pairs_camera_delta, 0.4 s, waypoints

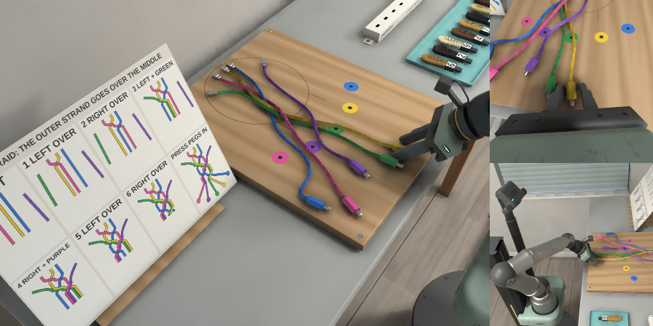R 319 -33 1008, -59 29 75, 42 -68 60, 34. Camera 751, 0 -66 -75

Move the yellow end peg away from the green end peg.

position x=+0 y=+0 z=+0 grip=-34
